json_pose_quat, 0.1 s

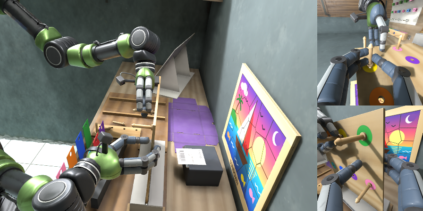R 637 -394 228, 91 42 0, 42 -91 0, 31, tips 0 -25 145, 12 24 147, -12 24 147. L 630 -307 283, -8 -96 -25, 11 24 -96, 4, tips 0 11 145, 12 -10 146, -12 -9 147. Base. Camera 565 -845 614, 16 85 -50, 99 -13 9
{"right": {"position": [0.637, -0.394, 0.228], "rotation": [0.151, -0.692, -0.150, -0.689], "gripper": 0.031, "thumb": [0.000, -0.025, 0.145], "index": [0.012, 0.024, 0.147], "middle": [-0.012, 0.024, 0.147]}, "left": {"position": [0.630, -0.307, 0.283], "rotation": [0.001, 0.070, 0.788, -0.612], "gripper": 0.004, "thumb": [0.000, 0.011, 0.145], "index": [0.012, -0.010, 0.146], "middle": [-0.012, -0.009, 0.147]}, "base": [0.000, 0.000, 0.000]}

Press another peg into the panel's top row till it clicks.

{"right": {"position": [0.634, -0.394, 0.228], "rotation": [0.150, -0.693, -0.149, -0.689], "gripper": 0.030, "index": [0.012, 0.022, 0.147], "middle": [-0.012, 0.023, 0.146]}, "left": {"position": [0.631, -0.308, 0.283], "rotation": [0.003, 0.066, 0.789, -0.611], "gripper": 0.000, "thumb": [0.000, -0.011, 0.134], "index": [0.012, 0.009, 0.137], "middle": [-0.012, 0.010, 0.138]}}
